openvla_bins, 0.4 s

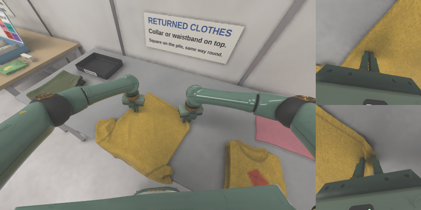R 160 85 659, 0 61 79, 99 -12 9, 22. L -129 31 702, 0 61 79, 99 9 -7, 4. Base. Head -4 52. Camera 586, 0 -62 -79

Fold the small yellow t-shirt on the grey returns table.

128 128 128 127 129 128 14 128 128 128 128 128 128 15 128 128 128 128 128
